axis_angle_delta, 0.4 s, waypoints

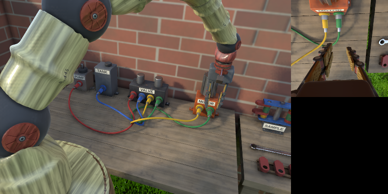R 673 -366 164, 6 0 -100, 1 -100 1, 38. Base. Camera -181 -309 693, 81 24 -54, 31 -95 4

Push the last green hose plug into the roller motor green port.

position: -6.8 0.1 6.1; rotation: 0.26 0.97 0.03 0.8; gripper: 6.0
base: 0.0 0.0 0.0
